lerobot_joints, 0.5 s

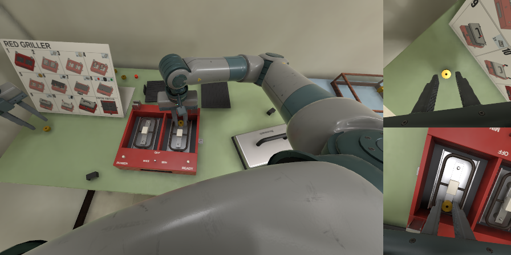R joints 65 27 -75 128 -106 105 110, 435 -79 57, 0 0 -100, 26 97 0, 25. L joints 94 60 -108 86 93 -76 61, 624 489 59, -1 0 -100, 59 -81 0, 40. Torso joints 741. Base. Camera 118 -19 588, 46 -16 -87, -32 -95 0
{"right_j1.pos": 64.9, "right_j2.pos": 27.4, "right_j3.pos": -75.1, "right_j4.pos": 127.9, "right_j5.pos": -106.2, "right_j6.pos": 105.4, "right_j7.pos": 110.3, "right_grip.pos": 19, "left_j1.pos": 93.8, "left_j2.pos": 60.1, "left_j3.pos": -107.9, "left_j4.pos": 85.7, "left_j5.pos": 93.1, "left_j6.pos": -75.7, "left_j7.pos": 60.8, "left_grip.pos": 32, "t1.pos": 740.9, "forward.pos": 0.0, "left.pos": 0.0, "turn_left.pos": 0.0}

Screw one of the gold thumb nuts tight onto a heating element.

{"right_j1.pos": 64.9, "right_j2.pos": 27.4, "right_j3.pos": -75.3, "right_j4.pos": 127.9, "right_j5.pos": -106.6, "right_j6.pos": 105.3, "right_j7.pos": 148.3, "right_grip.pos": 12, "left_j1.pos": 93.8, "left_j2.pos": 60.0, "left_j3.pos": -107.9, "left_j4.pos": 85.6, "left_j5.pos": 93.1, "left_j6.pos": -75.7, "left_j7.pos": 60.8, "left_grip.pos": 32, "t1.pos": 741.2, "forward.pos": 0.0, "left.pos": 0.0, "turn_left.pos": 0.0}
